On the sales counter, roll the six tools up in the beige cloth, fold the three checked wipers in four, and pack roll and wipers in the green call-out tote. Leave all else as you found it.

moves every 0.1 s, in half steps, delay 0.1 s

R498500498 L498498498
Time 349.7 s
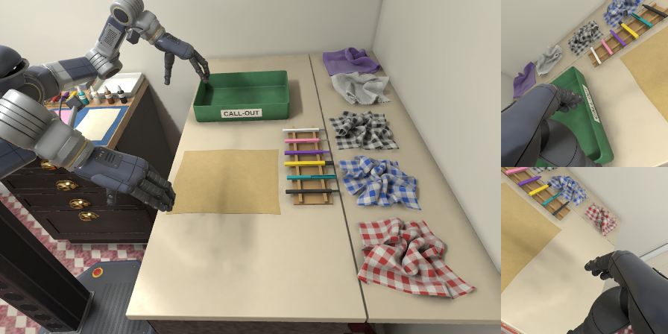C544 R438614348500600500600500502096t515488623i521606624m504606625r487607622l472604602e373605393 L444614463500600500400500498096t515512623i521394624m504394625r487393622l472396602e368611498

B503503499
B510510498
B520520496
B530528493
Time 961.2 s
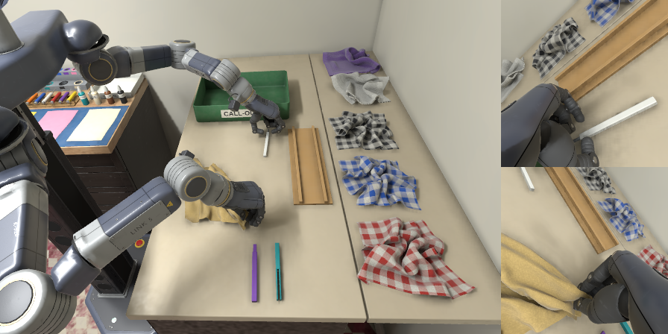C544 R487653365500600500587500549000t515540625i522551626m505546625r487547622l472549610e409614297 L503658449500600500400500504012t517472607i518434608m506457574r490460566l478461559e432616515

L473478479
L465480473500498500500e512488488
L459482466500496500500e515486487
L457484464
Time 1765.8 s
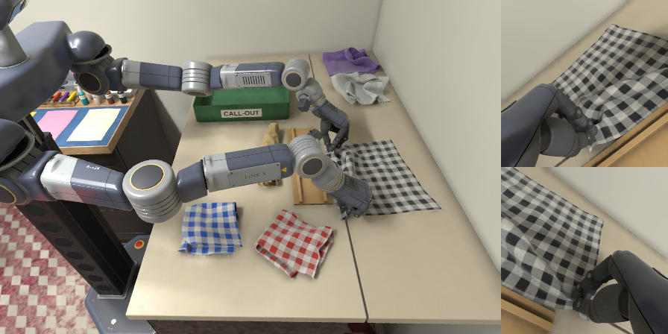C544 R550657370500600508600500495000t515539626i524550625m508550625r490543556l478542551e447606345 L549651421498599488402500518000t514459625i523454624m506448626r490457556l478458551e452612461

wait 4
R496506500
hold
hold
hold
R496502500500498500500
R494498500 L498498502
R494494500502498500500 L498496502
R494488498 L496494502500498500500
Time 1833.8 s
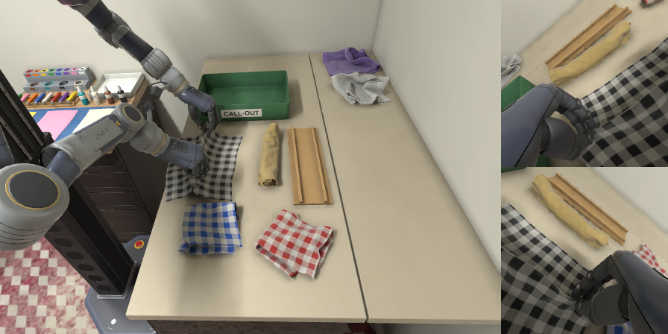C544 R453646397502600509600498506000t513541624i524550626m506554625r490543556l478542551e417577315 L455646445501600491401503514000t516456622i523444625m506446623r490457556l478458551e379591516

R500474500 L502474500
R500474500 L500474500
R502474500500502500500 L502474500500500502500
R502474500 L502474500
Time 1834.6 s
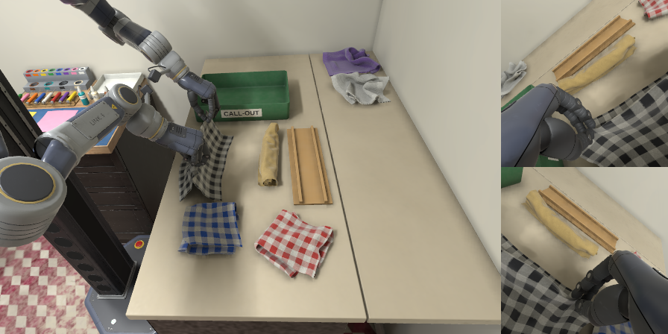C544 R455635397502600509600498505000t513541624i524550626m506554625r490543556l478542551e419574314 L457636445500600491401501515000t516456622i523444625m506446623r490457556l478458551e383590517

R512474498502500502500 L510474500498500502500
R514474499 L512476500
R514476499 L514476499
R514476499 L516474499
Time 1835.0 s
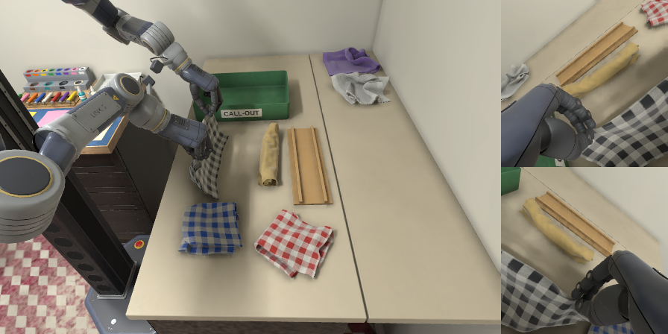C544 R458629397501600510600499505000t513541624i524550626m506554625r490543556l478542551e421570313 L460630445499599490401501515000t516456622i523444625m506446623r490457556l478458551e387590516

R514476499500500502500 L516474499
R516478499 L516478501
R518480499502500500500 L518482499498500502500
R520484497e508482496 L520484499
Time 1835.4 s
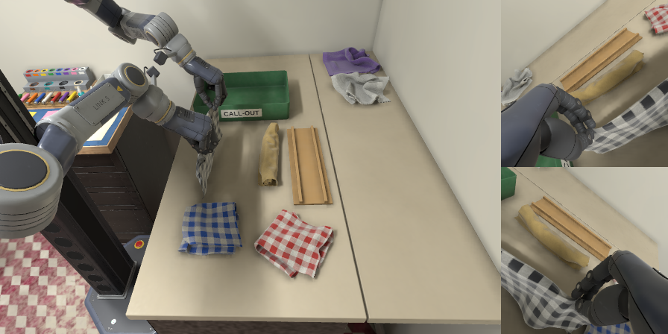C544 R462625397499600510600500505000t513541624i524550626m506554625r490543556l478542551e423568313 L464625445499599490401501515000t516456622i523444625m506446623r490457556l478458551e391589516

R522486497 L522486499
R524490499 L524490499
R526492497 L524494499
R526496497 L524496497
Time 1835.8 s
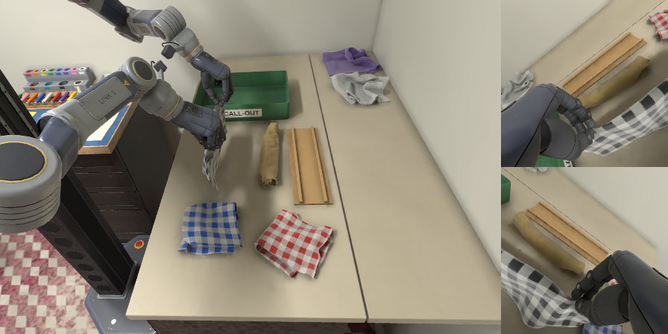C544 R467622397500599510600500505000t513541624i524550626m506554625r490543556l478542551e425565313 L469622445498599489401499515000t516456622i523444625m506446623r490457556l478458551e396588515

R526498499 L526496497e528488499
R526496499 L528496497
R526496497 L528498499
R528498497 L526498499
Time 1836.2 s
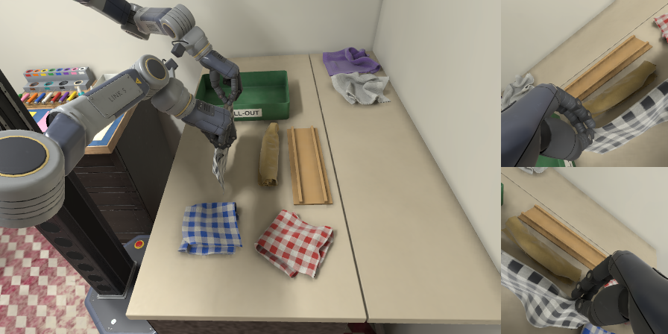C544 R474621396499599510600500505000t513541624i524550626m506554625r490543556l478542551e426563314 L477621444498599489401499515000t516456622i523444625m506446623r490457556l478458551e403586514

R528498497e510488504 L526496499
R526498497 L528498497
R524498497 L528498497
R524496497500500500500 L524498499
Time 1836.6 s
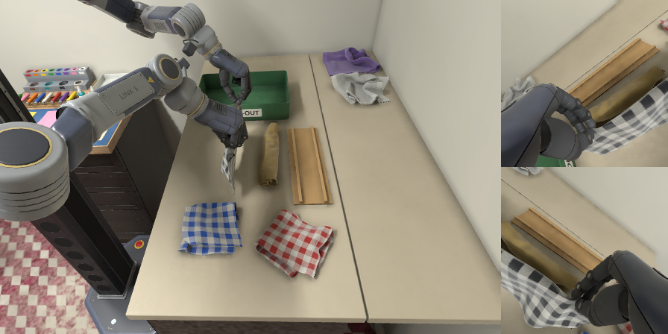C544 R481621396499599510600500505000t513541624i524550626m506554625r490543556l478542551e428561315 L483621444498599489401499515000t516456622i523444625m506446623r490457556l478458551e408585513

R522496499 L520496499
R516498499 L516496499
R510498498 L512498500
R508498498 L506500498
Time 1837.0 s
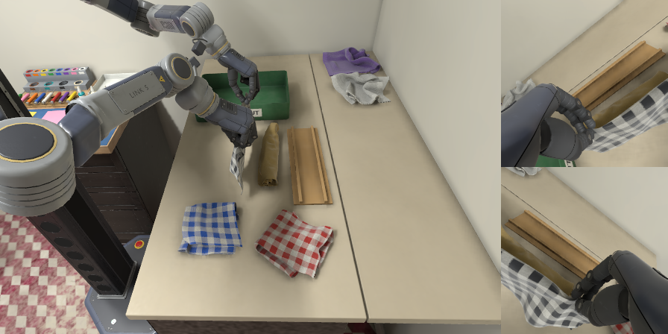C544 R486621396499599510600500505000t513541624i524550626m506554625r490543556l478542551e429561316 L488621444498599489401500515000t516456622i523444625m506446623r490457556l478458551e411584512

R504498498 L504498500
R500498500
hold
hold
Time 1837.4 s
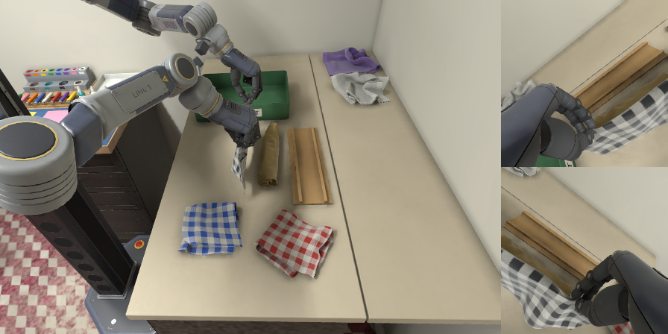C544 R487621396499599510600500505000t513541624i524550626m506554625r490543556l478542551e430561316 L490621444498599489401500515000t516456622i523444625m506446623r490457556l478458551e412583512

hold
hold
hold
L496498500
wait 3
R494498500 L494500500500502500500
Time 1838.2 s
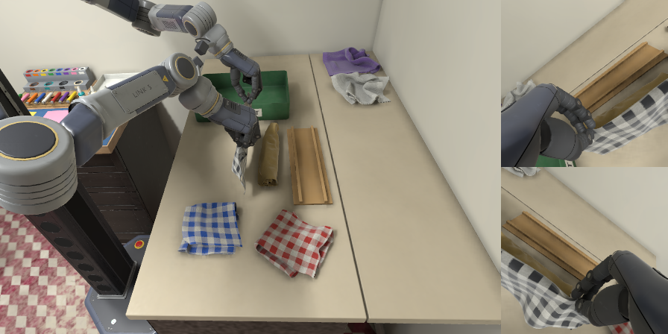C544 R487621396499599510600500505000t513541624i524550626m506554625r490543556l478542551e429561316 L489621444498599489401500515000t516456622i523444625m506446623r490457556l478458551e412583512

R490498500500500502500 L488500500
R482498499500498502500 L480498501500500502500
R474498499500498502500 L474498501502500504500
R468500501500498504500e496496494 L468498501502502504500e494496510
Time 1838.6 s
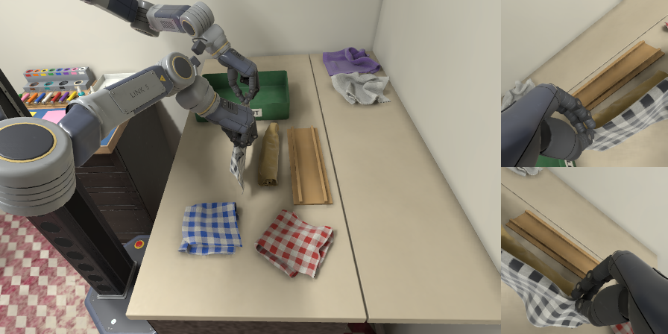C544 R485621396498599511600501506000t513541624i524550626m506554625r490543556l478542551e429561316 L487621444497599489401499516000t516456622i523444625m506446623r490457556l478458551e410584512

R464500501500498504500e498494494 L466498503500502504500
R464498503502498504500 L466498503500502504500
R464498503502498506500 L464500501500502506500
R464500501500498506500 L464500501500502506500
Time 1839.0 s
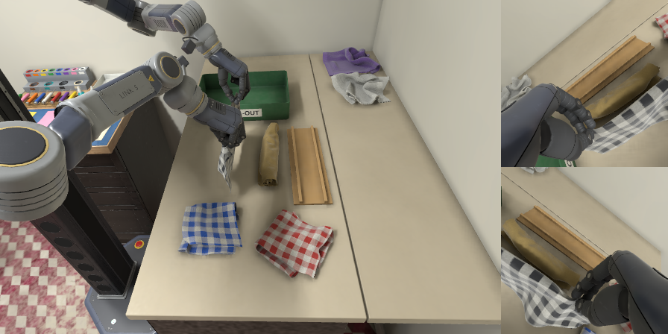C544 R477621396495599511600504507000t513541624i524550626m506554625r490543556l478542551e428561314 L479621444494599489402496517000t516456622i523444625m506446623r490457556l478458551e407584514

R464500501500498504500 L462500503502504504500
R464498503500498504500 L462498503502504504500
R462498501500498504500e496496494 L464498501500502504500
R462500503500496506500 L464500501500502506500
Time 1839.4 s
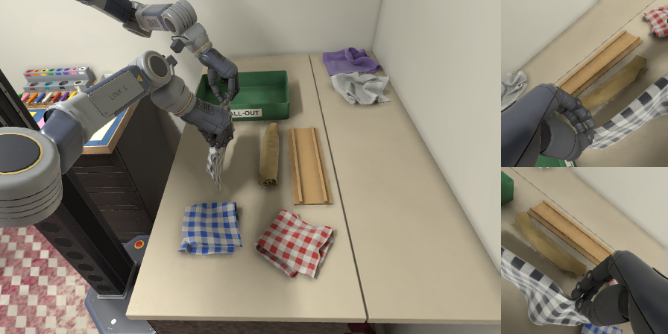C544 R468621397491599511599508509000t513541624i524550626m506554625r490543556l478542551e426561312 L470621445490599490402492519000t516456622i523444625m506446623r490457556l478458551e402585516

R466500503 L464500501
R468500501500498504500 L466500503502502504500e490496508
R466500501500498506500 L468500503502502506500
R466502501500498506500 L468502501502502506500
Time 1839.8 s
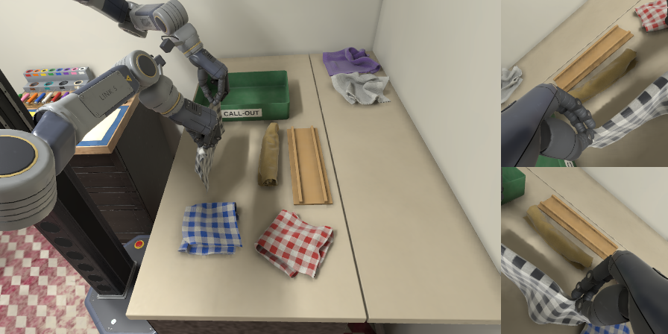C544 R461621397487599511599512511000t513541624i524550626m506554625r490543556l478542551e425562311 L463621445486599491403488521000t516456622i523444625m506446623r490457556l478458551e398585517

R468502501500498506500 L468502501502502506500
R468502501500498506500 L468500501502502506500
R468502503500498506500e500498498 L468500501500502506500
R468500503500498506500e502496498 L468502503500502506500
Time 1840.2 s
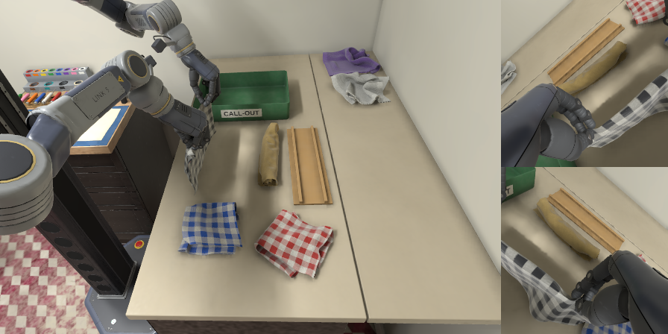C544 R455622397483598510598516512000t513541624i524550626m506554625r490543556l478542551e424563311 L457621445482598492404484522000t516456622i523444625m506446624r490457556l478458551e396586518

R468500501500498506500 L468502503502502506500
R468502501500498506500 L468502501502502506500
R468502501500496504500 L468502501502502506500
R470502501498498504500 L470502501502502504500
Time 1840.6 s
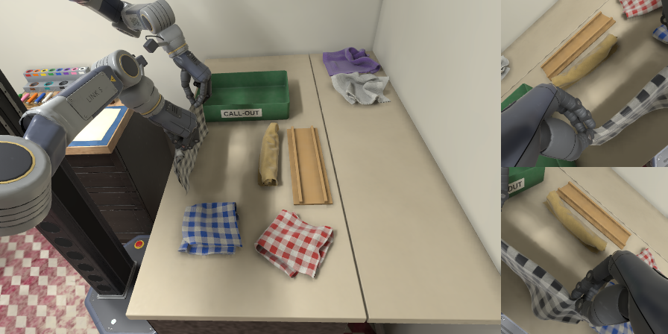C544 R447622398478597510597520514000t513541624i524550626m506554625r490543556l478542551e423563310 L449622446477597493405479523000t516456622i523444625m506446624r490457556l478458551e392586519

R472502501498498506500 L472502501502502504500
R476504501 L476504501500502504500
R482506499500498502500 L482506501500502504500
R490508500500500502500 L490508500
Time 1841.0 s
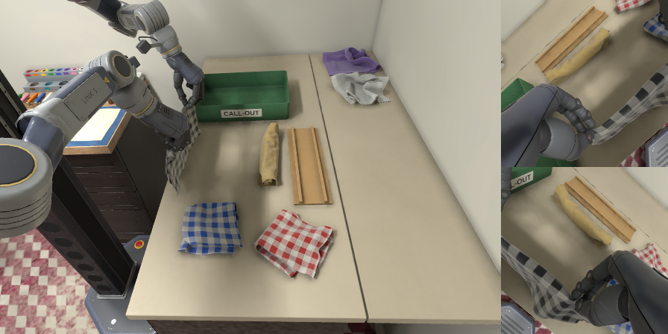C544 R442623398475597509596523515000t513541624i524550626m506554625r490543556l478542551e423564310 L444623446474596494406476525000t516456622i523444625m506446624r490457556l478458551e390586520

R498510500500500502500 L496510500
R500512500 L502512500
R502512500e502498500 L504512498
R506512498 L506512498
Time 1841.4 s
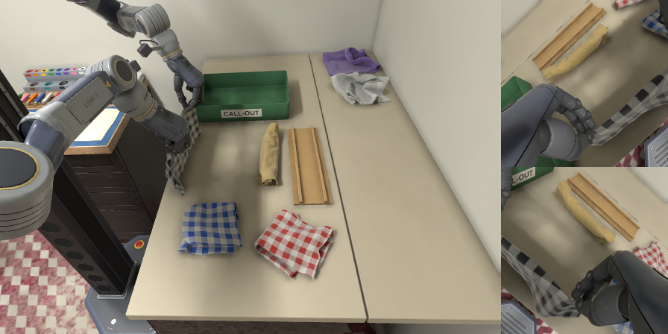C544 R442625398474596509596524515000t513541624i524550626m506554625r490543556l478542551e422565311 L444626446474596494406476524000t516456622i523444625m506446624r490457556l478458551e389586520

R510512498 L508512498
R512510498 L512510498e512496498
R514510499 L514510499
R516512499 L516512499
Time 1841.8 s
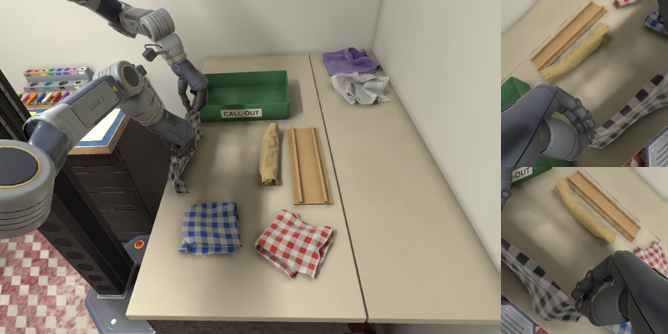C544 R445628398474596509596524515000t513541624i524550626m506554625r490543556l478542551e423565311 L448629446473596494406476525000t516456622i523444625m506446624r490457556l478458551e391586519

R516512499 L516512499
R516510499 L516510499
R516512499 L514510499
R516512499 L514512499
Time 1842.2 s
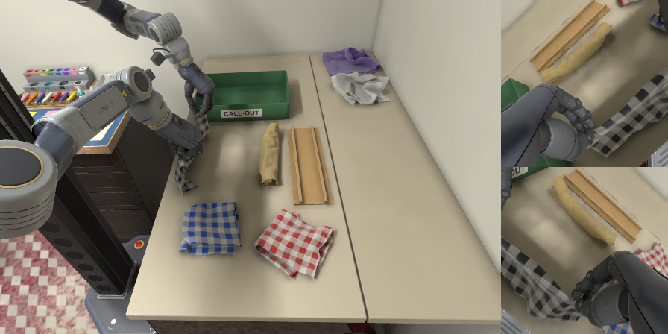C544 R449631398474596509596524515000t513541624i524550626m506554625r490543556l478542551e423566311 L451631446473596494406476525000t516456622i523444625m506446624r490457556l478458551e392586518

R516512499 L516514499
R516514499 L518514499
R516516499500500500500 L518514499500500500500
R518516499500500502500e508498506 L518516499
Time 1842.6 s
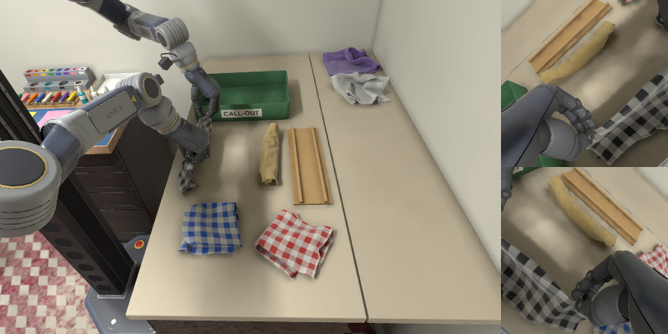C544 R453634397474596508596524515000t513541624i524550626m506554625r490543556l478542551e423566312 L455634446473596494406476525000t516456622i523444625m506446624r490457556l478458551e395587517

R518514499e510496506 L518516499502500502500
R518516499 L518516499
R518516499500500500500 L518516499
R518516499500500502500 L518514499500500500500
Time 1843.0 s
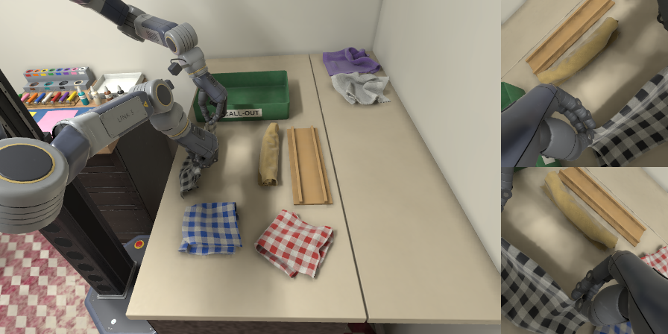C544 R458638397473596508595526515000t513541624i524550626m506554625r490543556l478542551e424567314 L460638445472596495407474524000t516456622i523444625m506446624r490457556l478458551e398588515

R518516499 L516514499
R518516499 L516516499
R518514499500500500500 L518516499500500502500
R516514499500500502500 L518516499
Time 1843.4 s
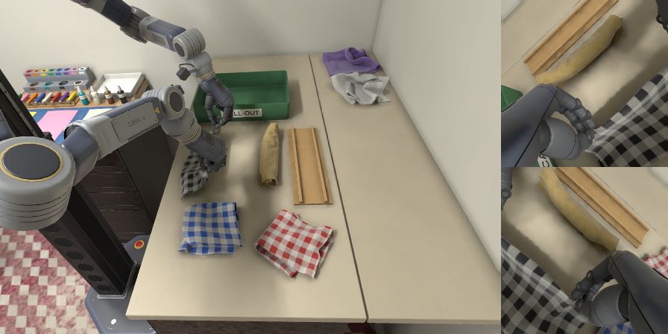C544 R462642397472596508595527515000t513541624i524550626m506554625r490543556l478542551e425568316 L464642445471596495407473525000t516456622i523444625m506446624r490457556l478458551e401588513

R516514499 L516514499
R516514499 L514514499500500500500
R512514498500500502500 L514514499500500502500
R512512498e510496510 L512512498
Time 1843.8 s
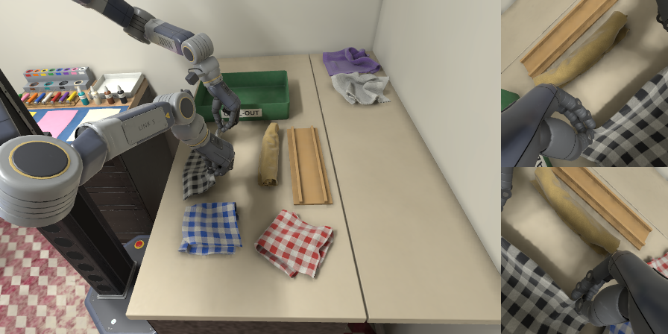C544 R467646397470595508595529515000t513541624i524550626m506554625r490543556l478542551e427569318 L469646445469595495407472525000t516456622i523444625m506446624r490457556l478458551e405589511

R512512498 L512512498502500500500
R512512498500500502500 L512512498502500502500
R512512500 L512512498
R512510500 L510510498
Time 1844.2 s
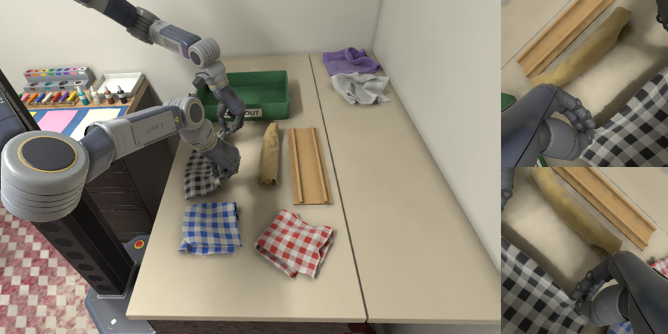C544 R469648397469595508594530515000t513541624i524550626m506554625r490543556l478542551e428569319 L472648445468595496408470525000t516456622i523444625m506446624r490457556l478458551e407588510

R508510498500500502500 L508508498500500500500
R504506498 L504506498
R502502500 L502504500
R500500500
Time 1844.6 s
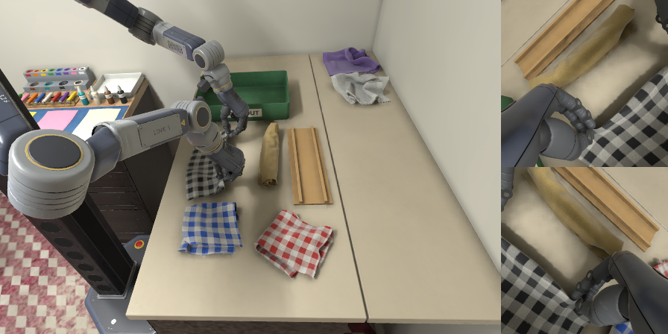C544 R472650397468594508594531516000t513541624i524550626m506554625r490543556l478542551e429569321 L474651445468595496408470525000t516456622i523444625m506446624r490457556l478458551e409588508

hold
hold
R500502500500498500500 L500502500500502502500
R502504500500498502500 L504504500502502504500
R504506500500500506500 L506506498502500506500
